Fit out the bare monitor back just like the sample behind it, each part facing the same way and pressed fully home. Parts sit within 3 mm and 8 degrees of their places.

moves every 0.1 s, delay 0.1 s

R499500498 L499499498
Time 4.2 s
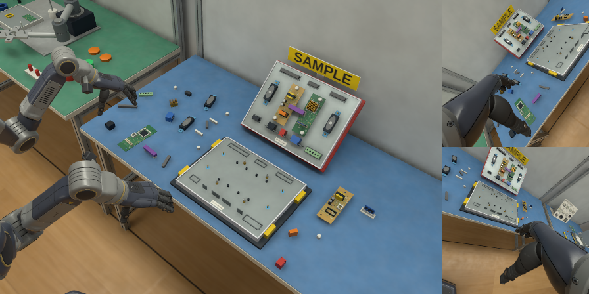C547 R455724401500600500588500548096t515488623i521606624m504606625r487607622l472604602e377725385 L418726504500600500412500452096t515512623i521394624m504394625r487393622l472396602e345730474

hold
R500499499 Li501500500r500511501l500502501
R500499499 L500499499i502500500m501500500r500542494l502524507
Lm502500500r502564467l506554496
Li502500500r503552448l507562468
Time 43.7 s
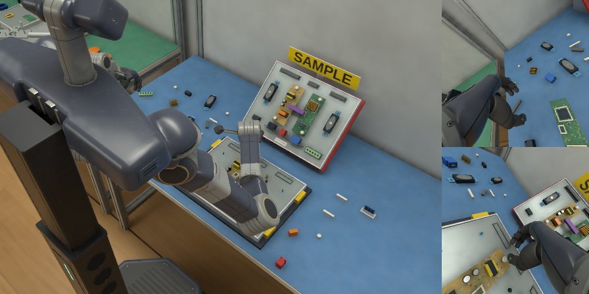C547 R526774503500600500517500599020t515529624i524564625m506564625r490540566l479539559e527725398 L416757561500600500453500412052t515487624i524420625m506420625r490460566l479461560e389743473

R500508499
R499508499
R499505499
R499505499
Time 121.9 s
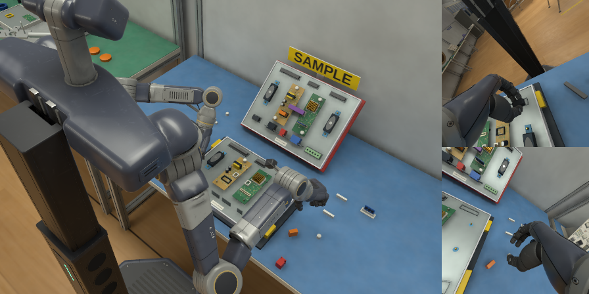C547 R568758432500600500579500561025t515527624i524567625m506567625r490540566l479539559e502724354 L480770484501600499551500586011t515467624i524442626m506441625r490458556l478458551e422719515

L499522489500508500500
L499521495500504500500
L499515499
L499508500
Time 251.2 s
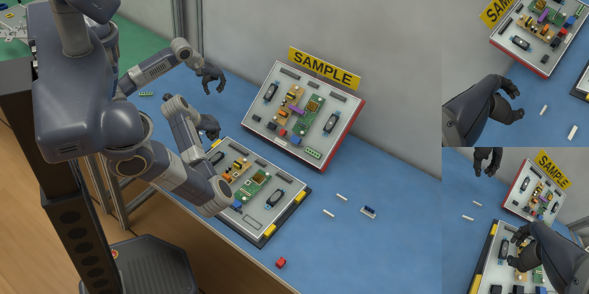C547 R487758501500600499580500559028t515525624i524568625m506569625r490541566l479539559e498726414 L493757568501600500409500458029t515475625i523431625m507431626r490460566l479461559e404737531

R450500520500494500500 L464500516500492501500
R450501518500494500500 L472499512501494500500e502508477
R449505516501495500500 L481499507501496500500e507507481
R449510513501495500500 L488499503500498501500e505503489
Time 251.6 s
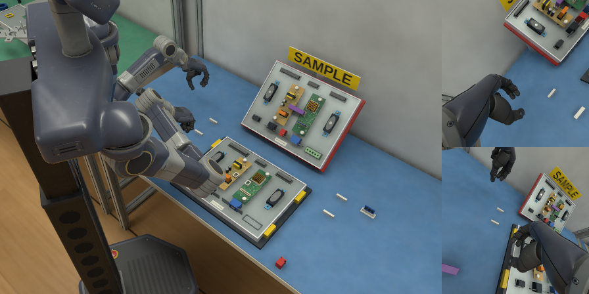C547 R465758510500600499575500566028t515525624i524568625m506569625r490541566l479539559e492725430 L479758575501600500415501447029t515475625i523431625m507431626r490460566l479461559e402740520

R451517511500495500500 L494499501500499501500
R454523510500495500500
R460530507501496501500e480502515
R467533504501497501500
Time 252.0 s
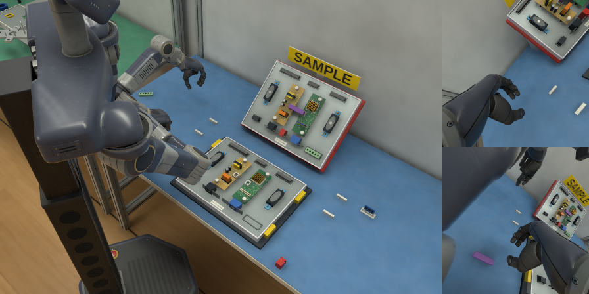C547 R443767515501600499570500571028t515525624i524568625m506569625r490541566l479539559e482725441 L476758576500600500416500446029t515475625i523431625m507431626r490460566l479461559e403741516

R479532502
R489528501
R495519500
R498512498500499500500
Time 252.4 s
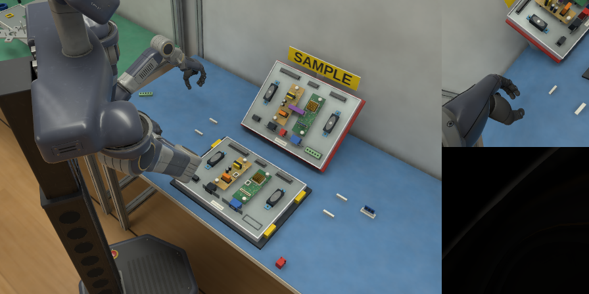C547 R435781516500600500569500572028t515525624i524568625m506569625r490541566l479539559e476727444 L476757576500600500416500446029t515475625i523431625m507431626r490460566l479461559e403741517

hold
hold
hold
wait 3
L500499497
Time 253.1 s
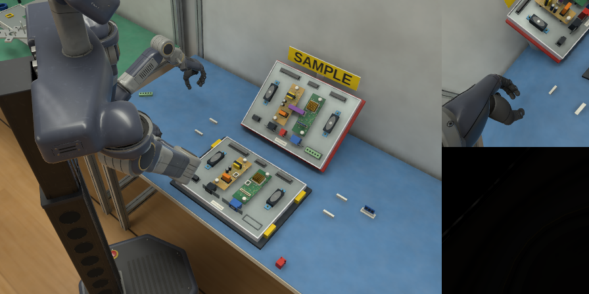C547 R435783516500600499568500573028t515525624i524568625m506569625r490541566l479539559e475728443 L477758576500600500416500446029t515475625i523431625m507431626r490460566l479461559e403741517

hold
hold
hold
Le496499503
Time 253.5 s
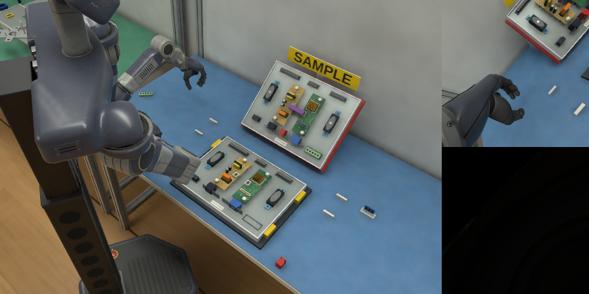C547 R435783516500600499568500573028t515525624i524568625m506569625r490541566l479539559e475728443 L477758575500600500416500446029t515475625i523431625m507431626r490460566l479461559e403741516

Le489496509
Le483493515
Le479491519
Le478488522
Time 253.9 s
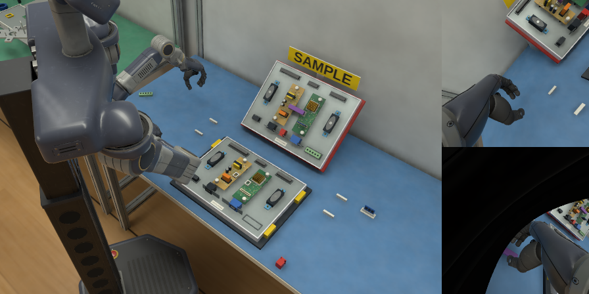C547 R435783516500600499568500573028t515525624i524568625m506569625r490541566l479539559e475728443 L477757575500600500416500446029t515475625i523431625m507431626r490460566l479461559e399740520

Le477485523
Le477482525
Le478480526
Le480477527
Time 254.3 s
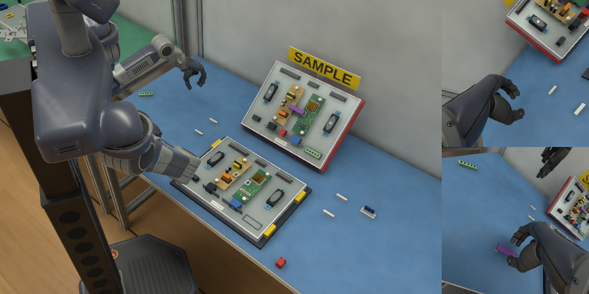C547 R435783516500600499568500573028t515525624i524568625m506569625r490541566l479539559e475728443 L477758575500600500416500446029t515475625i523431625m507431626r490460566l479461559e389733530

Le484480522
hold
hold
R500500498
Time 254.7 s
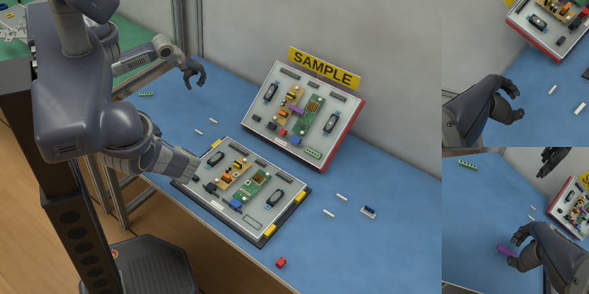C547 R435783516500600499568500573028t515525624i524568625m506569625r490541566l479539559e475728443 L477758575500600500416500446029t515475625i523431625m507431626r490460566l479461559e382726538

hold
hold
R499502499
R499506499
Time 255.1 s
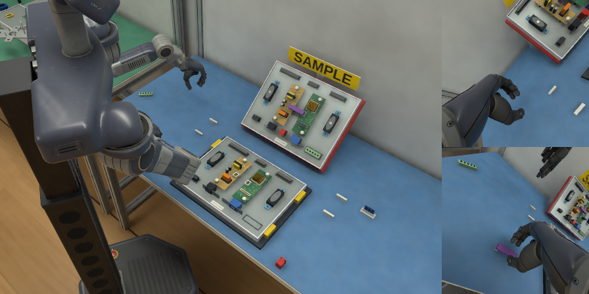C547 R435783515500600499568500573028t515525624i524568625m506569625r490541566l479539559e475728443 L477757575500600500416500446029t515475625i523431625m507431626r490460566l479461559e383726538

R499510499
R499512499501499500500
R499511499
R500507499
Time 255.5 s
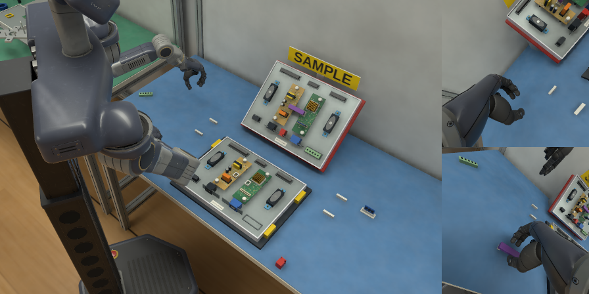C547 R435787516500600500568500573028t515525624i524568625m506569625r490541566l479539559e474729442 L477758575500600500416500446029t515475625i523431625m507431626r490460566l479461559e383726538

R500503499
hold
hold
Rt500504500i500497500m500496500
Rt500505500i500496500
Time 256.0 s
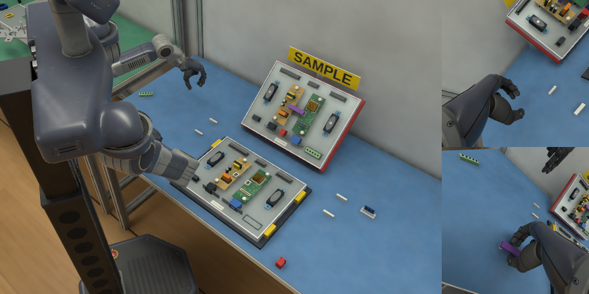C547 R435789516500600500568500574028t515525624i524568625m506569625r490541566l479539559e474729441 L477758575500600500416500446029t515475625i523431625m507431626r490460566l479461559e383726538

Ri500496500m500495500
Rt500504500i500496500m500495500
Rt500504500i500496500m500495500
Ri500496500m500495500
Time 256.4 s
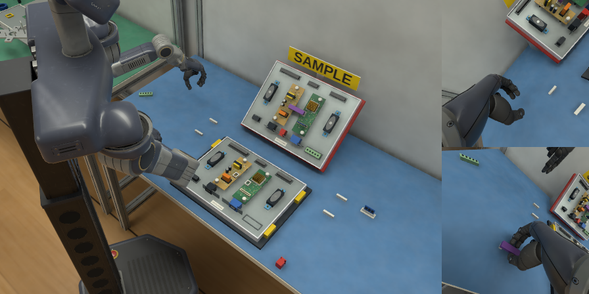C547 R435789516500600500568500574018t515530624i524564625m506563625r490541566l479539559e474729441 L477757575500600500416500446029t515475625i523431625m507431626r490460566l479461559e383726538

Rt500504500i500496500m501495500
Rt500499500i500495500m501500500
Rt500503499i500499500m500499499
Rt501508498i499499499m499497498r500500499l500500499
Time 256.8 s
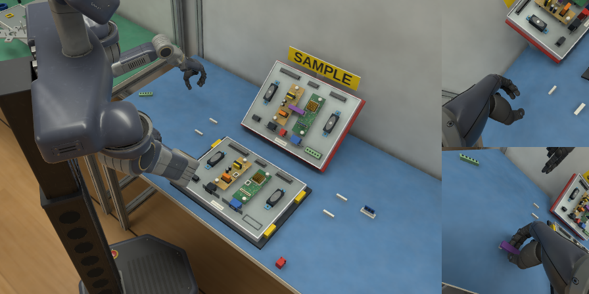C547 R435789516500600500568500574014t515531625i524560626m507560626r490541566l479539559e474729442 L477757575500600500416500446029t515475625i523431625m507431626r490460566l479461559e383726538

Rt501513497i499498499m499495498r500500497l501500497
Rt501511497i499496498
Ri499495498m500494498r500500497
Ri499494498r500500497l500500498
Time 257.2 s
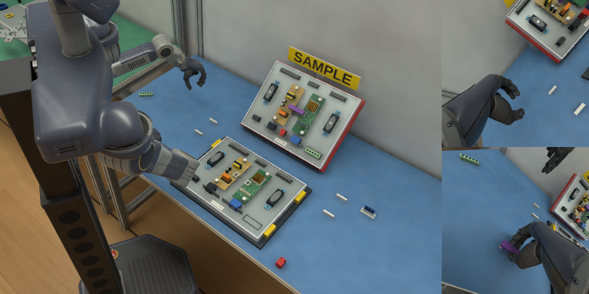C547 R435789516500600500568500574012t515533624i524561625m506560625r490541563l479539557e474729441 L477757575500600500416500446029t515475625i523431625m507431626r490460566l479461559e383726538

Rl500500498
Rr500500497l500500498
Ri500495499m500495498r500500497l500501498
R499499499
R499494499r499501497l500501498e503496504
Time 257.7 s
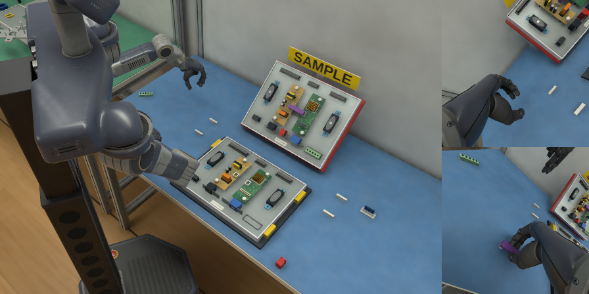C547 R435789516500600500568500574012t515533624i524560625m506559625r491541559l479540554e474729441 L477758575500600500416500446029t515475625i523431625m507431626r490460566l479461559e383726538

R500486499
R501475499
R503465498t500510497r500501499l500501499
R515461498
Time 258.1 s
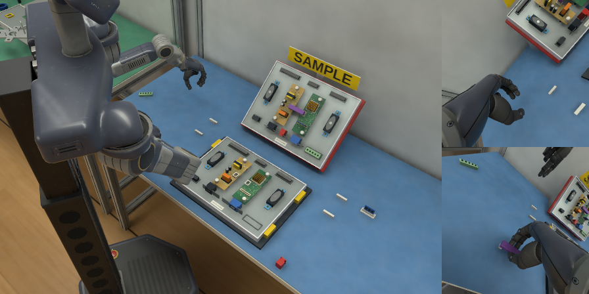C547 R435783516500600500568500574012t515533624i524560625m507559625r490541557l478541552e475728443 L477758575500600500416500446029t515475625i523431625m507431626r490460566l479461559e383726538

R528463497e522493494
R539474494499499500500
R546486492
R548494490500498500500
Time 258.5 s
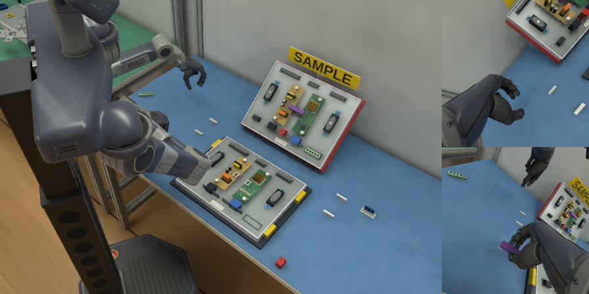C547 R447768515500600500567500574012t515533624i524560625m507559625r490542556l478542551e484726439 L477757575500600500416500446029t515475625i523431625m507431626r490460566l479461559e383726538

R548498488e523501467
R547500485500499500500e521499466
R547500483e518499465
R547499481500499499500e515498463
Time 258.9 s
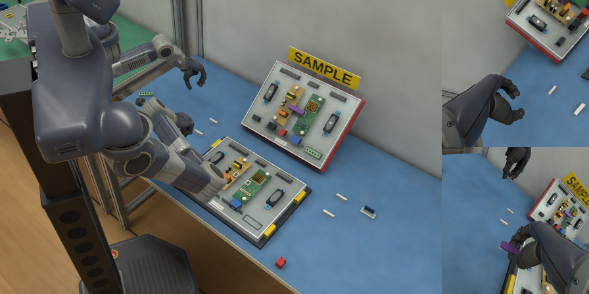C547 R469767510500600500566500575012t515533624i524560625m507559625r490542556l478542551e494726425 L477757575500600500416500446029t515475625i523431625m507431626r490460566l479461559e382726538

R546499479500498499500e513497462
R545499476e511496462
R543500474500499500500e509495462
R542500472e507493462
